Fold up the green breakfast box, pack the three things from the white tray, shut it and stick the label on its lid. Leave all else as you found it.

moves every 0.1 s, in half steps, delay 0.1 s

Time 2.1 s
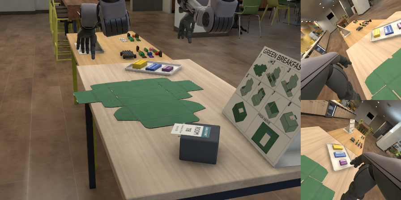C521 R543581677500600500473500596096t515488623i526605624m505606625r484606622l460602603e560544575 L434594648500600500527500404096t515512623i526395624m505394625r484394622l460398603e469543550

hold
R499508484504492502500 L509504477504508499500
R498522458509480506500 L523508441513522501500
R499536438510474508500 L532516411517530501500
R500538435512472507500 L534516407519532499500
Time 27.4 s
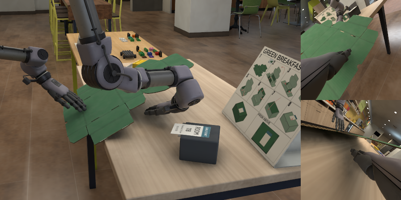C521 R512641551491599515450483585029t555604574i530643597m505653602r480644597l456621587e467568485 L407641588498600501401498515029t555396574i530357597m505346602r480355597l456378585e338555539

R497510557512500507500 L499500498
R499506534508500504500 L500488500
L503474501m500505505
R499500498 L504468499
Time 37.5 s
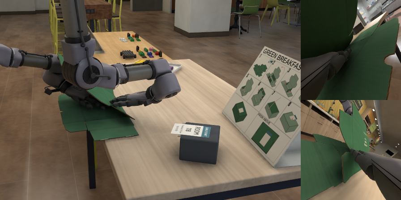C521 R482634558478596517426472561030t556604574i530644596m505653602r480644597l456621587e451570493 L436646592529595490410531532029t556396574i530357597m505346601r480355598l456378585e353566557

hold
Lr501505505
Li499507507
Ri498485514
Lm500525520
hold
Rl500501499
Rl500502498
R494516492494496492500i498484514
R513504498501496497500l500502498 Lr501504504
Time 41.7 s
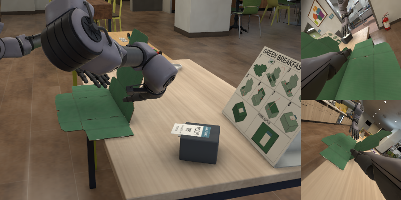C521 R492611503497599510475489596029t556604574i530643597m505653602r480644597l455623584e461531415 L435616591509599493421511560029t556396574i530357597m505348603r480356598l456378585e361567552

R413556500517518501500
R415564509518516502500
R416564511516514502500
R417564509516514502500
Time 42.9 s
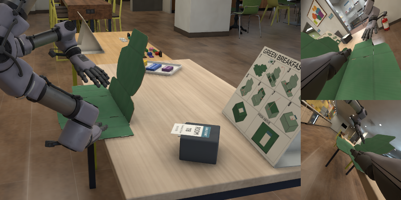C521 R448640506502592539504461592029t556604574i530643597m505653602r480644597l455623584e415541430 L435616591508599492421511560029t556396574i530357597m505347602r480356598l456378585e362567552

hold
R500496500 L501496502
R500482500e498482501 L500482500e501482502
R500466500e500464500 L500466500e502464499
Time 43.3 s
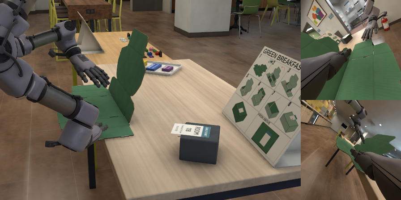C521 R448640506502592539504461592029t556604574i530643597m505653602r480644597l455623584e415541430 L435616591508599492421511560029t556396574i530357597m505347602r480356598l456378585e361567552

R500458500e500458500 L500460500e502456499
R500462500e499462503 L500462500e500460500
R500472500e499470503 L500470500e500468500
R500488500 Le500484500
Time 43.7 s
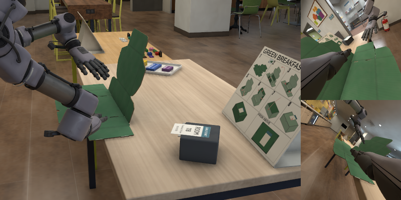C521 R448632506502592539504461592029t556604574i530643597m505653602r480644597l455623584e415532430 L435607591508599493421511560029t556396574i530357597m505347602r480356598l456378585e362558552

hold
hold
hold
hold
B499503496
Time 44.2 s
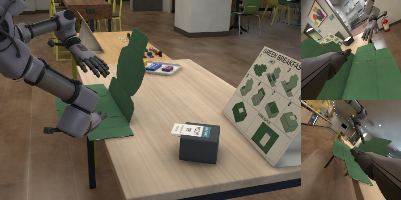C521 R448630506502592539504461592029t556604574i530643597m505653602r480644597l455623584e415530430 L435606591508599493421511560029t556396574i530357597m505347602r480356598l456378585e362556552

B497512485
B495526470
B493539456
B491550443
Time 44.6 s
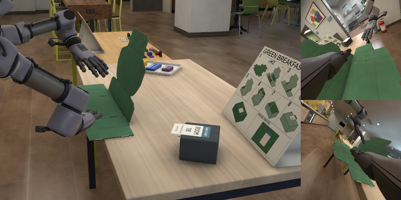C521 R442630508505592539510461591029t556604574i530643597m505653602r480644597l455623584e407530433 L434606593508599492425511565029t556396574i530357597m505347602r480356598l456378585e359556557

B490555436
B490558433
B491559432
B491555436
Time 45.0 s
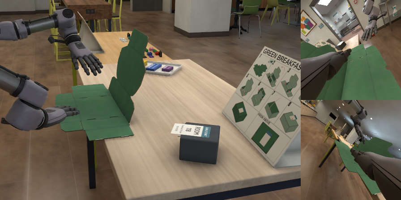C521 R419630518512592537528461588029t556604574i530643597m505653602r480644597l455623584e372530450 L428606603506599491439511579029t556396574i530357597m505347602r480356598l456378585e348556581

B492548444
B493538455
B495527469
B498513485
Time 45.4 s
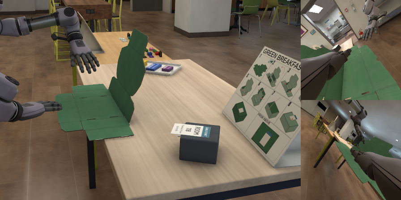C521 R403630529518592535542461582029t556604574i530643597m505653602r480644597l455623584e344530471 L425606612504599490453511587029t556396574i530357597m505347602r480356598l456378585e343556604

hold
hold
hold
hold
